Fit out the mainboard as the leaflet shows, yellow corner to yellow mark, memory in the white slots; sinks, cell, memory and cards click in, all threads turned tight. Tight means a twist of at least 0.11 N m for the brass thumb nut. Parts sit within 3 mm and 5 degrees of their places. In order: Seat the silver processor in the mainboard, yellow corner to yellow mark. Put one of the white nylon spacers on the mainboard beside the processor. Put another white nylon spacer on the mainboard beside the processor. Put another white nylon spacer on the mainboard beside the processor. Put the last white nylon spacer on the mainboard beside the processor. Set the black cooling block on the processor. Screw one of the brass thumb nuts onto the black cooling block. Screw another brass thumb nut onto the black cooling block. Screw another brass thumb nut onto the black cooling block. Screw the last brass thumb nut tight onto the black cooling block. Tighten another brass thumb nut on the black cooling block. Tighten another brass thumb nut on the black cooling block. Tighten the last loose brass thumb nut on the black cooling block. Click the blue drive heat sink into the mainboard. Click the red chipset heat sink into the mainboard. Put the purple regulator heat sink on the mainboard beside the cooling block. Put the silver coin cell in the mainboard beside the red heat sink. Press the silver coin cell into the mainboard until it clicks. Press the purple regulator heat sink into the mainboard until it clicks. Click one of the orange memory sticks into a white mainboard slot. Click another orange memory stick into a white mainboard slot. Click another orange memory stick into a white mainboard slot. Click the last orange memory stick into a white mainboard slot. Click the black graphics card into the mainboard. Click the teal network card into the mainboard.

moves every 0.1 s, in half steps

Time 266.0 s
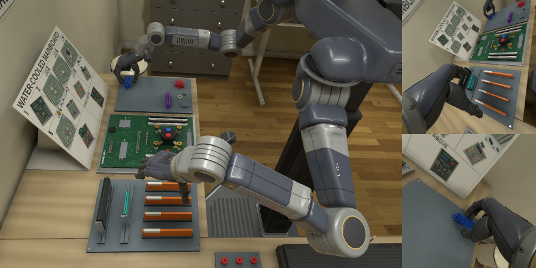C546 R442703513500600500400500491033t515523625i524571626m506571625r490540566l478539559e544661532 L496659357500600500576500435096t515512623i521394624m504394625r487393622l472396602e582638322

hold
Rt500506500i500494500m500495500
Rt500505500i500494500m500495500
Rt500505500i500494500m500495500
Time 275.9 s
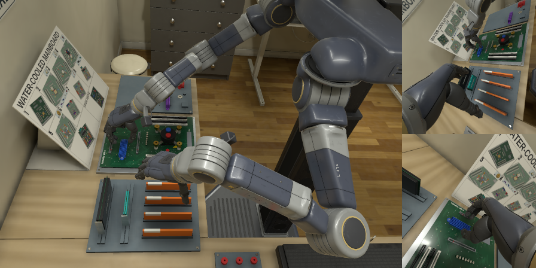C546 R455690419499600500400499496033t515523624i524571625m506570626r490540566l478539559e514653492 L496659357500600500576500435096t515512623i521394624m504394625r487393622l472396602e582638322

hold
hold
Re490490504
Re476474513
R500498502e466460517
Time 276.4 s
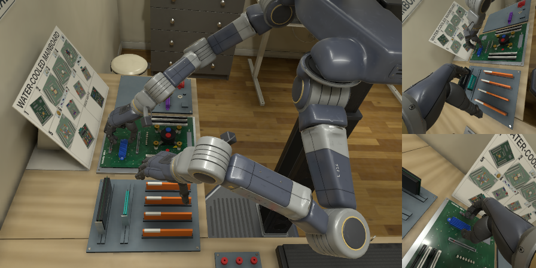C546 R455690419499600500400499496033t515523624i524571625m506570626r490540566l478539559e512650493 L496659357500600500576500435096t515512623i521394624m504394625r487393622l472396602e582638322

Re464454517
Re466450515
Re468448511
Re470446507
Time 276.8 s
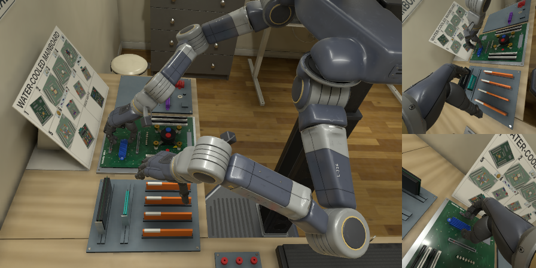C546 R455690419499600500400499496033t515523624i524571625m506570626r490540566l478539559e504640496 L496659357500600500576500435096t515512623i521394624m504394625r487393622l472396602e582638322

Re474452505
hold
R502498502
hold
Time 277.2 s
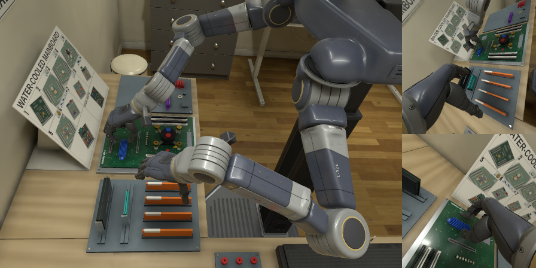C546 R455690419499600500400499496033t515523624i524571625m506570626r490540566l478539559e501633497 L496659357500600500576500435096t515512623i521394624m504394625r487393622l472396602e582638322

hold
Rt500500501i499501501
Rt500494502i499508502m499493495
Rt500482502i496520502m499479481
Rt500472500i495528499m499476465
Rt500473497i494525496m500483460
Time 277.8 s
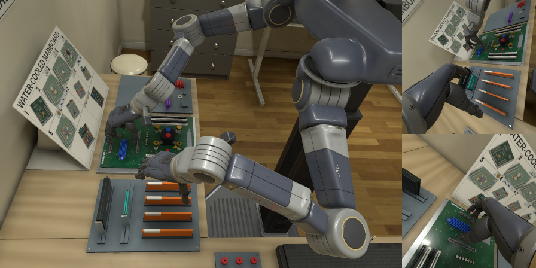C546 R455690419499600500400499496051t515505626i520592628m505549604r490540566l478539559e501634497 L496659357500600500576500435096t515512623i521394624m504394625r487393622l472396602e582638322

Ri497514496m501494474
Ri497505498m501498489
Rm501500494
hold
